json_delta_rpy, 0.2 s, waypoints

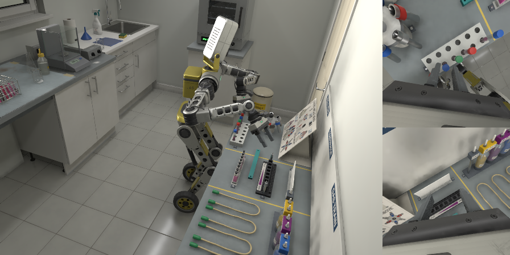R 419 -546 1050, 61 -35 -71, -50 -87 0, 64. L 288 -54 922, 19 -26 -95, -81 -58 0, 28. Base. Camera 210 -1793 1886, -12 83 -55, 98 19 6

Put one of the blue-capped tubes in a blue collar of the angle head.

{"right": {"position": {"x": -0.1, "y": 0.6, "z": 0.1}}, "left": {"position": {"x": -1.7, "y": -0.4, "z": -8.1}, "rotation": {"roll": -0.1, "pitch": 0.3, "yaw": -0.1}}}
